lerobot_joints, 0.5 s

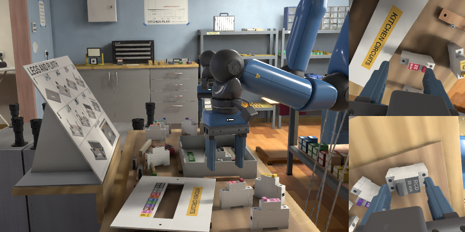R joints 23 5 102 0 -108 75, 434 -362 90, 0 0 -100, -99 13 0, 58. L joints 17 14 97 0 -110 -95, 494 342 121, 0 0 -100, -98 -20 0, 59. Torso joints 806. Base. Camera 652 1203 414, -5 -98 -20, -100 5 -1
{"right_j1.pos": 22.5, "right_j2.pos": 5.2, "right_j3.pos": 102.4, "right_j4.pos": 0.0, "right_j5.pos": -107.7, "right_j6.pos": 74.8, "right_grip.pos": 62, "left_j1.pos": 17.0, "left_j2.pos": 13.7, "left_j3.pos": 97.0, "left_j4.pos": 0.1, "left_j5.pos": -110.5, "left_j6.pos": -95.3, "left_grip.pos": 63, "t1.pos": 806.3, "forward.pos": 0.0, "left.pos": 0.0, "turn_left.pos": 0.0}

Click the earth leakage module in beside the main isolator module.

{"right_j1.pos": 22.5, "right_j2.pos": 4.4, "right_j3.pos": 99.5, "right_j4.pos": 0.0, "right_j5.pos": -104.1, "right_j6.pos": 74.5, "right_grip.pos": 20, "left_j1.pos": 16.9, "left_j2.pos": 13.7, "left_j3.pos": 97.0, "left_j4.pos": 0.1, "left_j5.pos": -110.5, "left_j6.pos": -95.3, "left_grip.pos": 63, "t1.pos": 806.3, "forward.pos": 0.0, "left.pos": 0.0, "turn_left.pos": 0.0}
